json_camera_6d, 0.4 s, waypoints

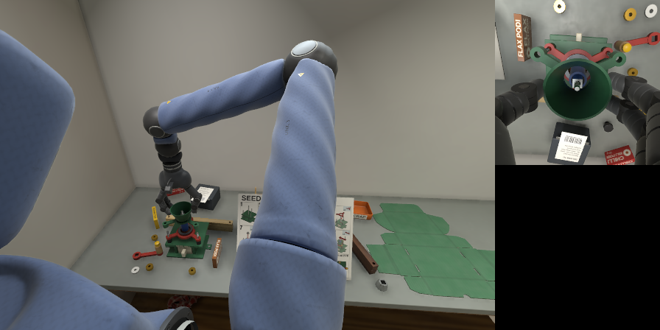R -250 163 874, 1 86 52, -100 -3 6, 70, tips 0 -49 176, 15 43 178, -15 43 178. Base. Camera 798, -1 -86 -51
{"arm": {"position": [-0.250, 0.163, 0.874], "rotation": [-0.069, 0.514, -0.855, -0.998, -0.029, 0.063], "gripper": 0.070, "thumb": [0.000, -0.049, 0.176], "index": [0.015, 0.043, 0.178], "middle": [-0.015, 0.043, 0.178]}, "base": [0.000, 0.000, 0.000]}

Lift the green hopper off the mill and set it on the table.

{"arm": {"position": [-0.251, 0.121, 0.849], "rotation": [-0.068, 0.512, -0.856, -0.998, -0.028, 0.063], "gripper": 0.055, "thumb": [0.000, -0.037, 0.175], "index": [0.015, 0.032, 0.177], "middle": [-0.015, 0.032, 0.177]}, "base": [0.000, 0.000, 0.000]}
